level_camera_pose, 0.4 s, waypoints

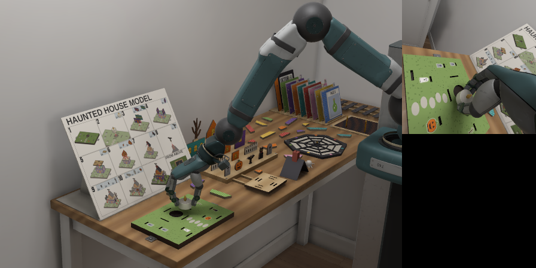R -19 768 1523, 0 100 0, -100 0 6, 30, tips 15 23 124, 21 68 126, 4 68 125. Base. Camera 1620, 1 35 94, 100 -3 0
R495692631500600500400500506030t500500500i500500500m500500500 B500500500

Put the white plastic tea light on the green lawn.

R489691629500600500400500505016t501511498i500492498m500497499
